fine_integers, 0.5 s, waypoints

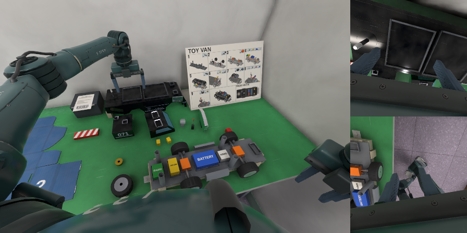R 304 -263 154, 2 0 -100, -66 -76 -1, 42. L 601 378 124, -1 -1 -100, 51 -86 0, 110. Base. Head 16 46. Camera 107 22 512, 67 19 -72, 27 -96 0
30423,-26322,15430,-29389,10972,-229,4158,60096,37849,12426,30228,8264,-194,11000,0,0,0,2721,7983

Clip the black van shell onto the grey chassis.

30489,-26274,15386,-29387,10971,-222,4158,60674,38010,11026,30307,8228,-119,11000,0,12,6,2699,7983
